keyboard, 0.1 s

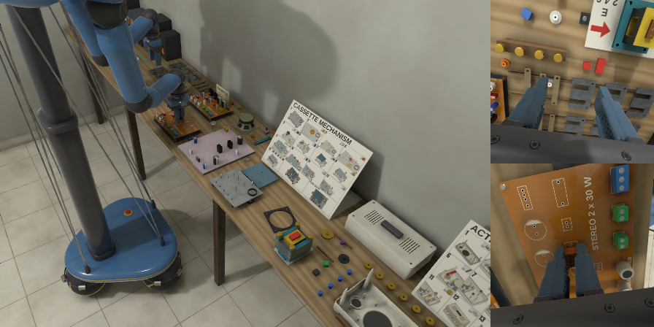R -270 1030 1500, 0 100 0, -81 0 -59, 14. L -426 887 1816, 0 100 0, -57 0 82, 60. Base. Camera 1068, 3 65 76, 100 -4 0

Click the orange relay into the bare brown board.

R> f1 x14
